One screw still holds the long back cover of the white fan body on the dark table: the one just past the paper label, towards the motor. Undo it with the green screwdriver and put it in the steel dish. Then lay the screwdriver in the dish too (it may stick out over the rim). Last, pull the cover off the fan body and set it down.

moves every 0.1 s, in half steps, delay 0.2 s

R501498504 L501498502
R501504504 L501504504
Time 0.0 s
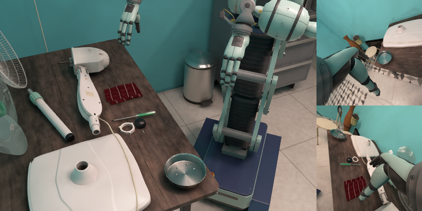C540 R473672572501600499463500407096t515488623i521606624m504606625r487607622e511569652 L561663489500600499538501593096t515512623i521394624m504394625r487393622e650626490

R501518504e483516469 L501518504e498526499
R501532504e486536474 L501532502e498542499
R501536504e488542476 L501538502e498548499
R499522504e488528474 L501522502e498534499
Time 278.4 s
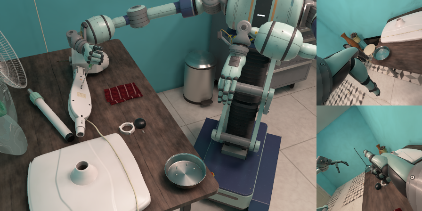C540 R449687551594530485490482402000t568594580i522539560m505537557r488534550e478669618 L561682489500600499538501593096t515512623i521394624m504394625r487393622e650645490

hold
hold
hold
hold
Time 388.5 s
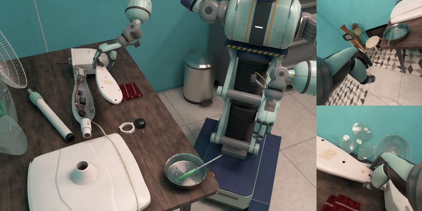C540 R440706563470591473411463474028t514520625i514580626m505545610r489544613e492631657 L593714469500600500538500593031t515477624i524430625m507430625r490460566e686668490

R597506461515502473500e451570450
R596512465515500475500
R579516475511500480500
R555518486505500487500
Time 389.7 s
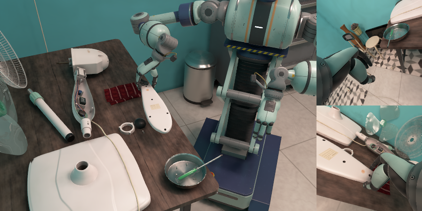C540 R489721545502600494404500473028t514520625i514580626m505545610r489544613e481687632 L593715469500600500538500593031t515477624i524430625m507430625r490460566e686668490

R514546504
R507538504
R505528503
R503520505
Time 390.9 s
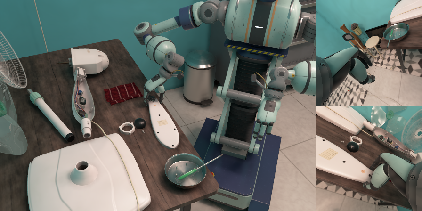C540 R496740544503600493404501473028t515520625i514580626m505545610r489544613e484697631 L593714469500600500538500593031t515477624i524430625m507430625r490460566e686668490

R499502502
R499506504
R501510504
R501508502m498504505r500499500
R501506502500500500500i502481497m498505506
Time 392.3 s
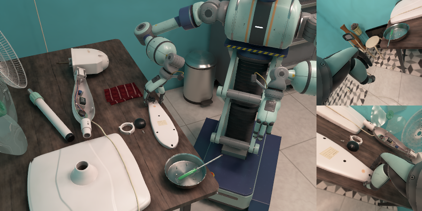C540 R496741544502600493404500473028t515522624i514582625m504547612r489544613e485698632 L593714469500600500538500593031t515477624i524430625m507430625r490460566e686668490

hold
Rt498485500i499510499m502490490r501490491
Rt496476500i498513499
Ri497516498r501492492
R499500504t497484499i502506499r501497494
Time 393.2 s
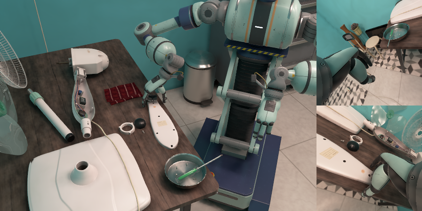C540 R496741544502600493404500473053t511499624i516594625m506538602r491533600e485698632 L593714469500600500538500593031t515477624i524430625m507430625r490460566e686668490

Rt500502500r500500495
hold
Rr500500498
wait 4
R499498504
hold
hold
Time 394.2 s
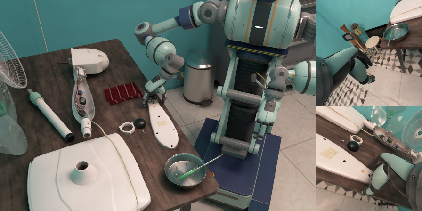C540 R496741544502600493404500473047t511503624i520591625m506538602r491532592e485698632 L593714469500600500538500593031t515477624i524430625m507430625r490460566e686668490

hold
R499490504t504498500i495501500m501504475r500506476 Lt500504500i500496500m500496500
R499478504t504494500i495505500m500504475 Lt500508500i500492500m500492500
R501460502t503491500i496508500 Lt500511500i500489500m500489500
R503446503t501489500i499510500 Lt500511500i500489500m500489500
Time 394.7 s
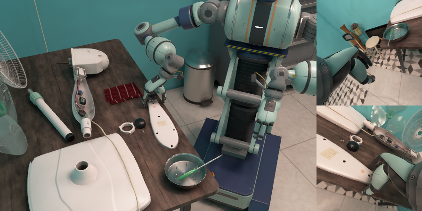C540 R495740544502600493404500473047t512503624i520591625m506537596r491532586e485698632 L593714469500600500538500593033t515477624i524430625m507429625r490460566e686668490

R509430506t500490499i499509499m500502497r499502497 Lt500511500i500489500m500489500
R518420511m500502497e487480463 Lt500511500i500489500m500489500
R527418513e483466454 Lt500512500i500489500m500489500
R533422517e481456456 Lt500512500i500489500m500489500
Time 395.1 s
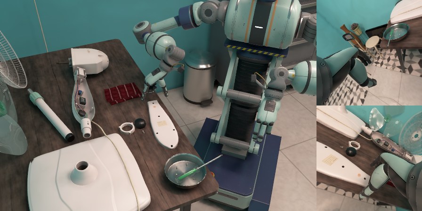C540 R496729544502600493404500473067t515491624i515603625m506542577r490538568e483695630 L593714469500600500538500593059t515490624i524416625m507416625r490460566e686668490

R533438515e482448458 Lt500512500i500489500m500489500
R524460510e486454465 Lt500511499i500492500m500489500
R511482505e494480476 Li500493499m499492501
Lm499495500
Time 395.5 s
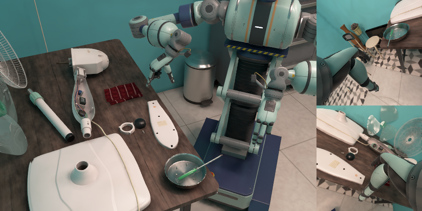C540 R503714547502600493404500473071t515488623i515604624m506544574r490540566e479683624 L593714469500600500538500593089t515505624i524401626m507402625r490460566e686668490

hold
hold
hold
hold
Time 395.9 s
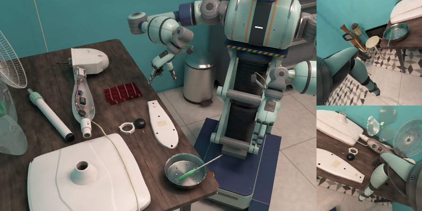C540 R504712547502600493404500473071t515488623i515604624m506544574r490540566e478679623 L593714469500600500538500593096t515512623i524396625m506394625r490460566e686668490

hold
hold
hold
hold
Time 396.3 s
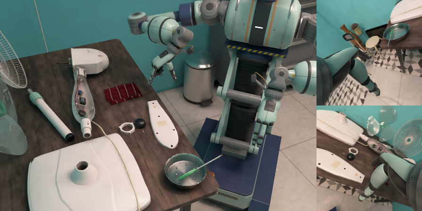C540 R504712547502600493404500473071t515488623i515604624m506544574r490540566e478679623 L593714469500600500538500593096t515512623i524396625m506393625r490460566e686668490

hold
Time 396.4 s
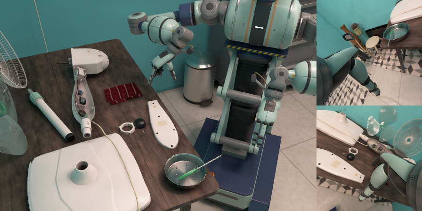C540 R504712547502600493404500473071t515488623i515604624m506544574r490540566e478679623 L593714469500600500538500593096t515512623i524396625m506393625r490460566e686668490

hold
hold
hold
hold
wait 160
done
